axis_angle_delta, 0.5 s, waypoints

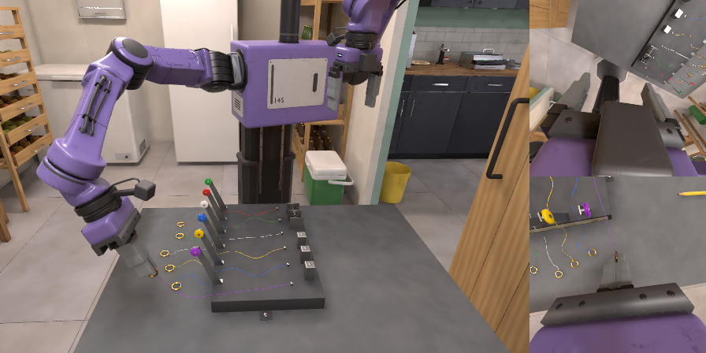R 579 -505 962, 22 38 -90, 95 -30 10, 3. L 424 -4 1181, 0 0 -100, 0 -100 0, 94. Base. Camera 1078 -482 1376, -83 33 -45, 36 93 2

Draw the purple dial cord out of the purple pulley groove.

right position: -0.3 -0.7 -9.1; rotation: -0.99 0.05 -0.11 9.7; gripper: 2.4
left position: 0.0 0.0 0.0
base: 0.0 0.0 0.0
